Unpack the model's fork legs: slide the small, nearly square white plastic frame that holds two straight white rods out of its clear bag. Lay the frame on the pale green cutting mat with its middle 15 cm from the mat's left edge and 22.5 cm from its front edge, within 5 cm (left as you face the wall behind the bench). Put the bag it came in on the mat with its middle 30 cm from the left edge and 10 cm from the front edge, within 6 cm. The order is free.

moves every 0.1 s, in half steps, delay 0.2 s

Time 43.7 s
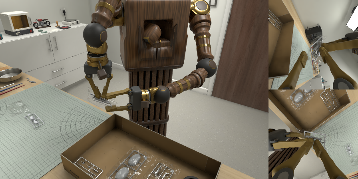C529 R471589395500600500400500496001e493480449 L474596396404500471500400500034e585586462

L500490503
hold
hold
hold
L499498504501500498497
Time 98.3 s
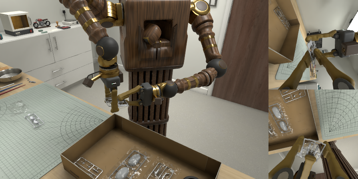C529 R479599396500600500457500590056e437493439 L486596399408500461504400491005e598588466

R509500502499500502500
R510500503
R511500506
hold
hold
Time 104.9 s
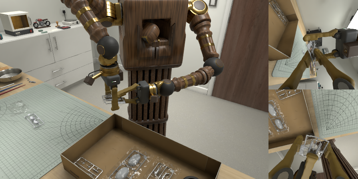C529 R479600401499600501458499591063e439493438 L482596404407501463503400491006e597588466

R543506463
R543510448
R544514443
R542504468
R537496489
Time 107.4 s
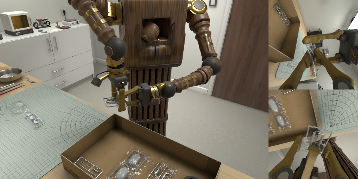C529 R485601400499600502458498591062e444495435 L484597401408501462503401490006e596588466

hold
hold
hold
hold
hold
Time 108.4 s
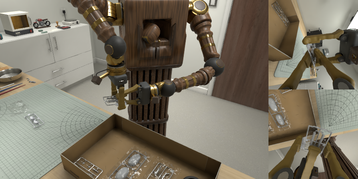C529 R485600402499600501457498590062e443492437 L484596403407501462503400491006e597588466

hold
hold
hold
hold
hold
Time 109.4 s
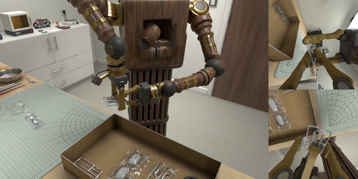C529 R485600402499600502457498590062e443492438 L484597402407501462503400491006e598588466

hold
hold
hold
hold
hold
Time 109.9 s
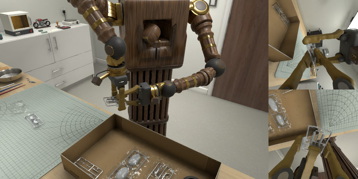C529 R485600401499600502457498590062e443492438 L484597402407501462503400491006e598588466

hold
hold
hold
hold
hold
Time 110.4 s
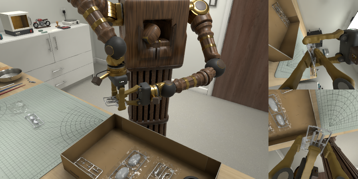C529 R485600401499600502457498590062e443492438 L484597402407501462503400491006e598588466

hold
hold
hold
hold
hold
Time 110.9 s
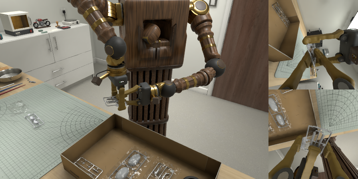C529 R485600401499600502457498590062e443492438 L484597402407501462503400491006e598588466

hold
hold
hold
hold
hold
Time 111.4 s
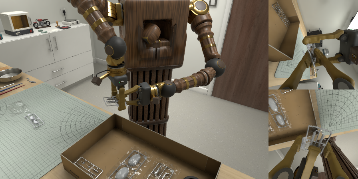C529 R485600401499600502457498590062e443492438 L484597402407501462503400491006e598588466

hold
hold
hold
hold
hold
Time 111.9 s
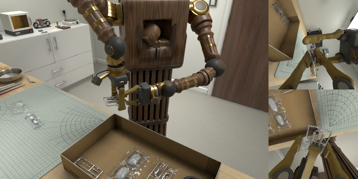C529 R485600401499600502457498590062e443492438 L484597402407501462503400491006e598588466

hold
hold
hold
hold
hold
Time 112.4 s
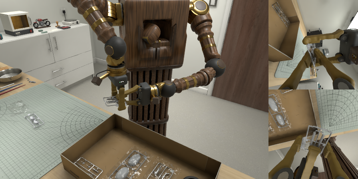C529 R485600401499600502457498590062e443492438 L484597402407501462503400491006e598588466

hold
hold
hold
hold
hold
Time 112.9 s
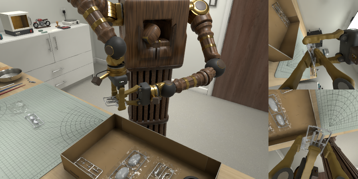C529 R485600401499600502457498590062e443492438 L484597402407501462503400491006e598588466

hold
hold
hold
hold
hold
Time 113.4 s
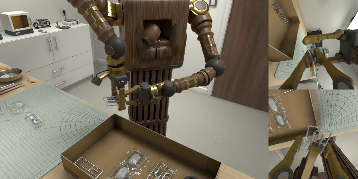C529 R485600401499600502457498590062e443492438 L484597402407501462503400491006e598588466

hold
hold
hold
hold
hold
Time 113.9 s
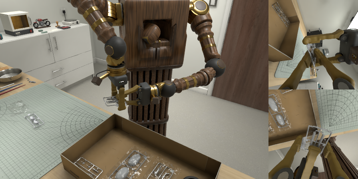C529 R485600401499600502457498590062e443492438 L484597402407501462503400491006e598588466

hold
hold
hold
hold
hold
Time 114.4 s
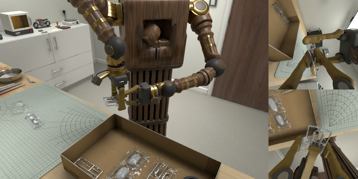C529 R485600401499600502457498590062e443492438 L484597402407501462503400491006e598588466

hold
hold
hold
hold
hold
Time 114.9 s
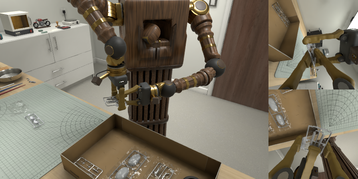C529 R485600401499600502457498590062e443492438 L484597402407501462503400491006e598588466

hold
hold
hold
hold
hold
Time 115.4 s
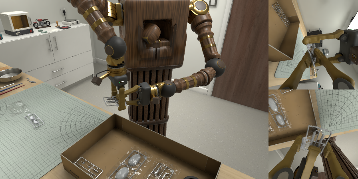C529 R485600401499600502457498590062e443492438 L484597402407501462503400491006e598588466

hold
hold
hold
hold
hold
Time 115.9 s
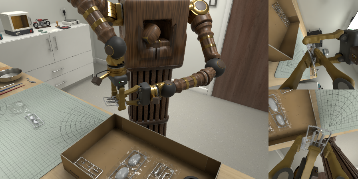C529 R485600401499600502457498590062e443492438 L484597402407501462503400491006e598588466

hold
hold
hold
hold
hold
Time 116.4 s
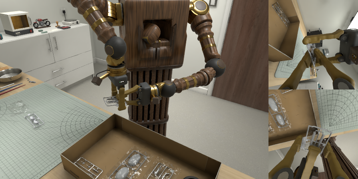C529 R485600401499600502457498590062e443492438 L484597402407501462503400491006e598588466

hold
hold
hold
hold
hold
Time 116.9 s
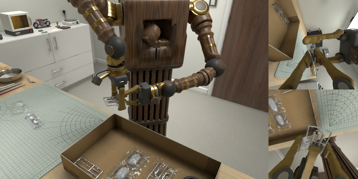C529 R485600401499600502457498590062e443492438 L484597402407501462503400491006e598588466

hold
R509500479
R503498477
R498498475
R492498475496500499510
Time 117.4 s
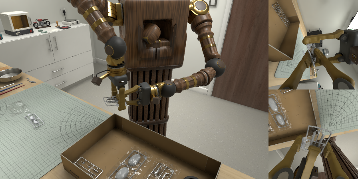C529 R485600401500600502457498590062e443492438 L484597402407501462503400491006e598588466

R492498478
R496498483497498500514
R490498500
R483494504e496530483 L494484511
R477492497
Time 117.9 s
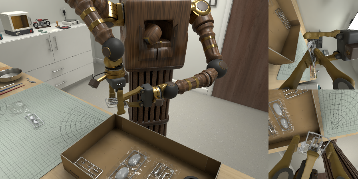C529 R483600396500600500458500591079e441492438 L486596399408500461503400491005e598588466

R468492489
R456490487
R454490490
R468492495
L501492506
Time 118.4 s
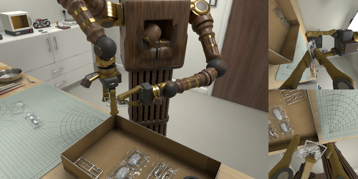C529 R477599394501600500457500590079e436493439 L485596399408500461503400491005e598588465

hold
hold
hold
hold
R495496509500508500488
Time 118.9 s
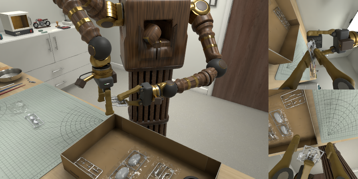C529 R474598393501600500457500590079e433494440 L485595399408500461503400491005e598588465

R494494513500514500480
R494494513500514500500
hold
hold
hold
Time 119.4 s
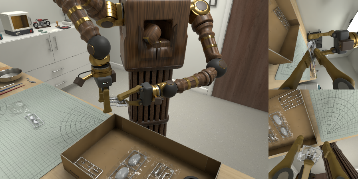C529 R473598394501600500463500593059e433493441 L485595399408500461503400491005e598588465

R499496504499500502491
hold
hold
hold
hold
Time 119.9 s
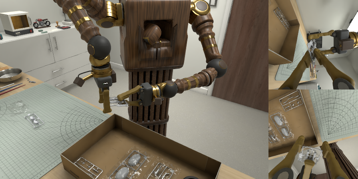C529 R473598393500600500464501593053e433493441 L485596399408500461504400491006e598588466

R504500514500500500507
R507500514
R512500517
R513500519
R515500520
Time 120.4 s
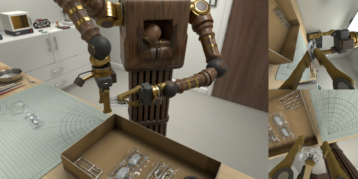C529 R474598393500600499464501593053e433493441 L486596399408500461504400491005e598588466

R512500520
R515500523
R515500523
R515500523502500501505
R512500523
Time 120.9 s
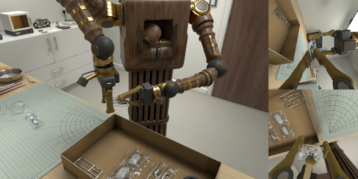C529 R476598394500600499464501593054e435492440 L486596399408500461503400491005e599588466

R515500520
R515502520
hold
hold
hold
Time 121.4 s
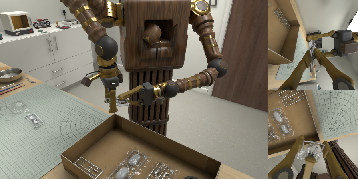C529 R479599395500600500464500593054e437492440 L487595399408500461504400491005e599588466

hold
hold
hold
hold
R503498513500500500511
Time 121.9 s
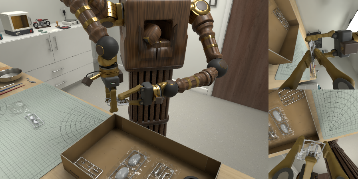C529 R479599395500600500464500593053e438492440 L486595399408500461504400491005e599587465

hold
hold
hold
hold
R493494502
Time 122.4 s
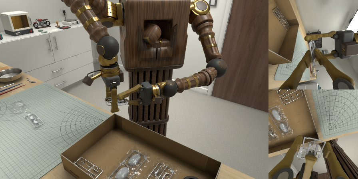C529 R479599397500600500464500593064e438491440 L485595399408500461504400491005e598588465

R487488500
R483484496
R483486496
R488490498
hold
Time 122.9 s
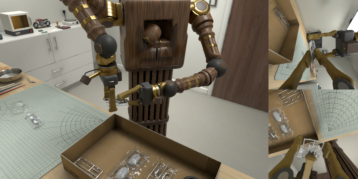C529 R478597396500600500464500593064e436491440 L485595399408500461504400491005e598588465

R497496503
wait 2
R487496497
R477496494500500500495e492534481
R477498494
hold
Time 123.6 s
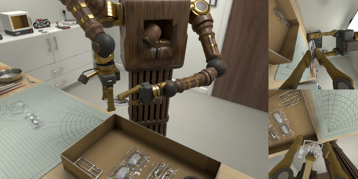C529 R476596395500600500464500593064e435491441 L486595399408500461504400491005e598588465

hold
hold
R501496506499500502493
hold
hold
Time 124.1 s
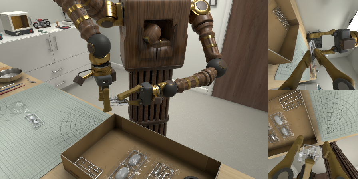C529 R474596393500600500464500593059e432493441 L486595399408500461504400491005e598588466

R505498507
R509498508
R512500507
R514498509
R511498509
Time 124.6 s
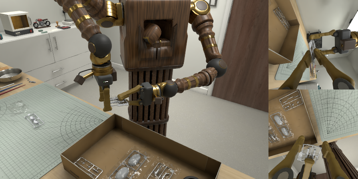C529 R474596394500600500464500593053e433492441 L486595399408500461504400491005e598588466

R506498508498500499497
R503498505498500499508
R503498505500500500504
hold
hold
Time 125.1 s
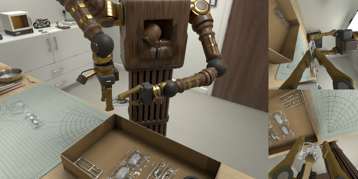C529 R475596394500600500463500593053e434492441 L486595399408500461503400491005e599588466

hold
R501498506498502499504
hold
hold
R502498504500500500500
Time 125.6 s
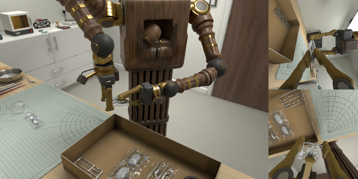C529 R476596394500600500464500593052e434492441 L486595399408500461503400491005e599588466

hold
hold
L496496505499500502510
hold
L497498503498500499495
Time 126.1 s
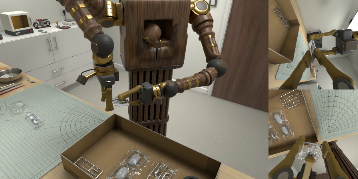C529 R476596394500600500463500593052e434492441 L486595399408500461504400491007e599588466

hold
hold
R498498506
hold
hold
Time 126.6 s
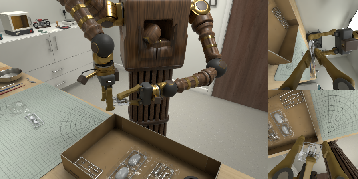C529 R476596394500600500464500593052e434492441 L485595399408500461504400492006e598588466

hold
hold
hold
hold
R496498502
R492498501
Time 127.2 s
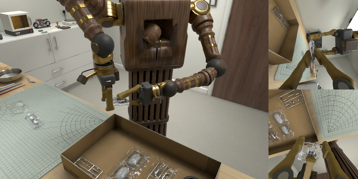C529 R476596395500600500464500593052e434492441 L485595400408500461504400492006e598588466

R487498500
R484498497
R481496498
R483496496 L503498505500500500496
R480496496 L503498505500500500497
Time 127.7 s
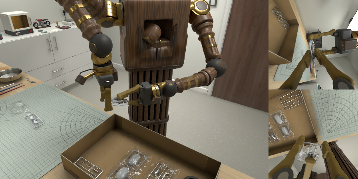C529 R474596394500600500464500593052e433492441 L485595399408500461504400492007e598588466

R478496495
R475496492
R474496491
hold
hold
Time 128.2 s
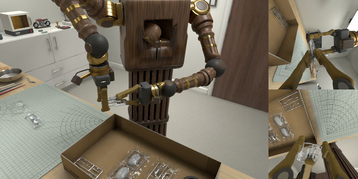C529 R472596393501600500463500593052e431493442 L484594399408499461504400492005e597588465

hold
hold
hold
R492498501 L508498506500500500510
L506498505
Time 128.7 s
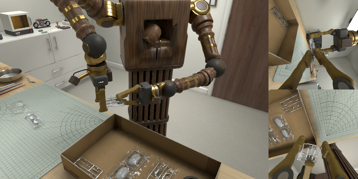C529 R470596392500600500463500593052e430493442 L485595399408500461504400492006e597588465

L503498505501500498497
L499500504500500500492
L499500504
L499496504
hold
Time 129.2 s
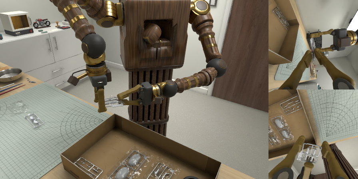C529 R469596392500600500464500593052e430493442 L485595399408500461504400492007e598587466

hold
hold
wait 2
R499498504
hold
hold
